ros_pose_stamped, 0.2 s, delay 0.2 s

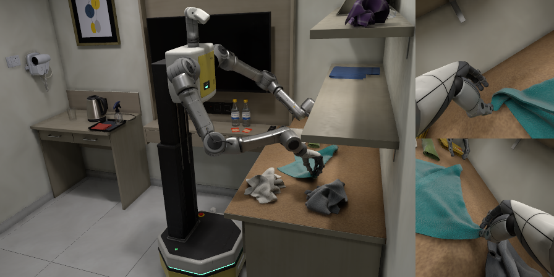R 703 -166 69, 8 6 -99, 75 66 10, 1, tips 19 51 133, 25 69 135, 6 67 135, -11 63 132. L 764 273 82, 23 -21 -95, -96 12 -26, 43, tips 14 -21 134, 25 -80 135, 7 -80 135, -11 -81 131. Base. Camera 884 -1787 887, -37 85 -36, 92 38 -7
right_pose: {position: {x: 0.7028, y: -0.1663, z: 0.0688}, orientation: {x: 0.410, y: 0.910, z: 0.046, w: 0.024}}
right_gripper: {position: 0.0011}
right_thumb: {thumb_x: 0.0186, thumb_y: 0.0506, thumb_z: 0.1332}
right_index: {index_x: 0.0245, index_y: 0.0687, index_z: 0.1347}
right_middle: {middle_x: 0.0056, middle_y: 0.0671, middle_z: 0.1355}
right_ring: {ring_x: -0.0112, ring_y: 0.0629, ring_z: 0.1316}
left_pose: {position: {x: 0.7635, y: 0.2726, z: 0.0820}, orientation: {x: -0.643, y: 0.749, z: -0.159, w: 0.020}}
left_gripper: {position: 0.0427}
left_thumb: {thumb_x: 0.0138, thumb_y: -0.0214, thumb_z: 0.1339}
left_index: {index_x: 0.0250, index_y: -0.0805, index_z: 0.1352}
left_middle: {middle_x: 0.0066, middle_y: -0.0802, middle_z: 0.1350}
left_ring: {ring_x: -0.0112, ring_y: -0.0807, ring_z: 0.1314}
base: {forward: 0.0000, left: 0.0000, turn_left: 0.000}

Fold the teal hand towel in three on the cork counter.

right_pose: {position: {x: 0.7028, y: -0.1664, z: 0.0689}, orientation: {x: 0.411, y: 0.910, z: 0.046, w: 0.024}}
right_gripper: {position: 0.0000}
right_thumb: {thumb_x: 0.0216, thumb_y: 0.0776, thumb_z: 0.1191}
right_index: {index_x: 0.0228, index_y: 0.0535, index_z: 0.1294}
right_middle: {middle_x: 0.0065, middle_y: 0.0564, middle_z: 0.1312}
right_ring: {ring_x: -0.0112, ring_y: 0.0628, ring_z: 0.1316}
left_pose: {position: {x: 0.7417, y: 0.2625, z: 0.1208}, orientation: {x: -0.670, y: 0.730, z: -0.131, w: 0.028}}
left_gripper: {position: 0.0430}
left_thumb: {thumb_x: 0.0133, thumb_y: -0.0207, thumb_z: 0.1346}
left_index: {index_x: 0.0243, index_y: -0.0808, index_z: 0.1350}
left_middle: {middle_x: 0.0066, middle_y: -0.0803, middle_z: 0.1350}
left_ring: {ring_x: -0.0112, ring_y: -0.0799, ring_z: 0.1318}
